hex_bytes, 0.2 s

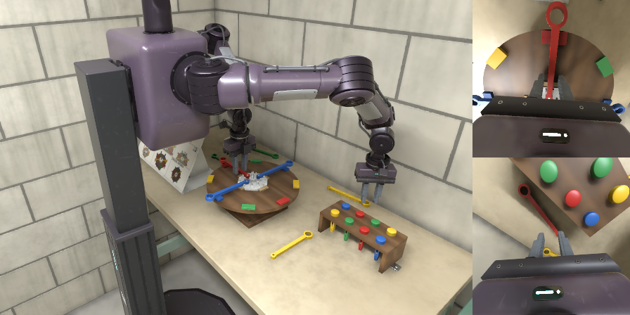R 421 646 915, 0 100 0, -99 0 10, 28. L 6 622 1072, 0 100 0, 80 0 60, 28. Base. Camera 743, 0 47 88, 100 1 0

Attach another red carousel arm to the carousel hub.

7DA81691B7ED80A3C3BF48087FE7E8800800800BF4800800800
